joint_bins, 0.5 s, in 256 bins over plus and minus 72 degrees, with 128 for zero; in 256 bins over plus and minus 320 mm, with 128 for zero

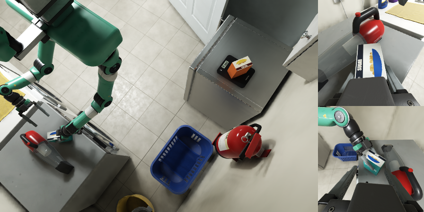R joints 7 35 76 -130 102 107, 459 -73 201, 13 74 -67, 99 -17 0, 80. L joints -10 21 71 -149 53 137, 502 13 79, 54 -51 -67, -68 -73 0, 55. Torso joints 554. Base. Camera 179 697 1377, -17 -21 -96, -61 79 -6

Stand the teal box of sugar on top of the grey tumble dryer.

128 128 128 128 128 128 255 128 128 128 128 128 127 214 128 128 128 128
